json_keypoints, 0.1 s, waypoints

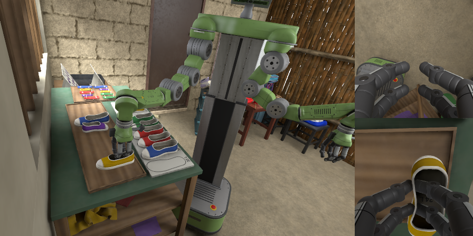R 635 -320 883, 0 -11 -99, 59 81 -9, 0, tips 19 -6 146, 18 6 145, -18 6 146, -18 -6 145. L 200 564 930, 0 0 -100, 96 27 0, 12, tips 18 15 147, 18 -14 147, -18 -14 147, -18 14 147. Base. Camera 1200 86 1420, -85 -27 -44, -36 92 13
{"right": {"points": [635.1, -307.4, 1001.9, 628.9, -328.2, 883.4, 640.6, -312.0, 881.7], "thumb": [18.7, -6.3, 145.7], "index": [18.4, 6.0, 145.5], "middle": [-18.4, 6.1, 145.7], "ring": [-18.4, -6.0, 145.5]}, "left": {"points": [200.1, 563.3, 1049.9, 215.5, 568.2, 929.9, 184.3, 559.5, 929.9], "thumb": [18.4, 14.6, 146.8], "index": [18.4, -13.8, 146.6], "middle": [-18.4, -14.2, 146.7], "ring": [-18.4, 14.2, 146.7]}, "base": [0.0, 0.0, 0.000]}

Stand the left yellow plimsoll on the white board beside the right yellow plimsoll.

{"right": {"points": [619.0, -320.8, 1020.0, 612.1, -341.5, 901.5, 623.8, -325.4, 899.7], "thumb": [18.7, 19.6, 129.4], "index": [18.4, -27.5, 121.4], "middle": [-18.4, -30.4, 120.4], "ring": [-18.4, 28.8, 120.7]}, "left": {"points": [199.7, 563.4, 1049.9, 215.3, 568.4, 929.9, 183.7, 559.6, 929.9], "index": [18.4, -14.1, 146.8], "middle": [-18.4, -14.5, 146.8], "ring": [-18.4, 14.6, 146.8]}, "base": [-0.6, -0.6, 0.000]}
